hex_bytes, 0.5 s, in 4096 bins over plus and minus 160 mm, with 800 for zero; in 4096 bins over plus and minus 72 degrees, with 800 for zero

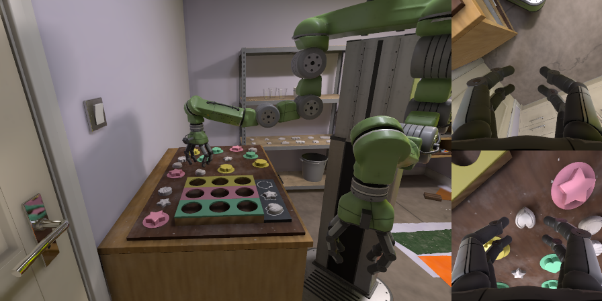R -133 387 972, 0 100 0, -87 0 50, 56, tips 19 -36 147, 18 36 147, -18 36 147, -18 -36 146. L 265 377 383, 0 100 0, 87 0 -49, 41, tips 19 29 146, 18 -29 147, -18 -30 147, -18 29 147. Base. Camera 456, -1 33 95, 100 3 0

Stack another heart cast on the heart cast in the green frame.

80A7F180F8008008008D6800800800800800800800800800800800800800800800800800800ACA800800800800800800800800800800800800800800800
